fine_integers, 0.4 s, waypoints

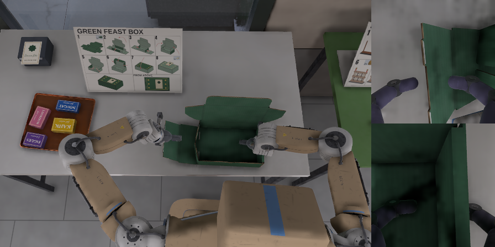R 426 -122 2, 32 -8 -94, -8 -100 6, 44, tips 0 -29 128, 0 31 131. L 406 245 60, 20 -22 -96, -4 -98 21, 40, tips 0 29 130, 0 -28 131. Base. Camera 29 160 1297, 34 1 -94, 5 -100 1
42613,-12152,250,30261,-988,5091,4418,0,-2943,12805,0,3134,13050,40588,24543,6031,29077,-208,2984,4007,0,2855,13016,0,-2812,13067,0,0,0

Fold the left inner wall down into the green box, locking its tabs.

42478,-12259,-372,30124,-903,5030,4884,0,-3462,13199,0,3198,13053,40662,20541,5254,29715,-86,3050,3984,0,2848,13017,0,-2826,13057,5,5,5
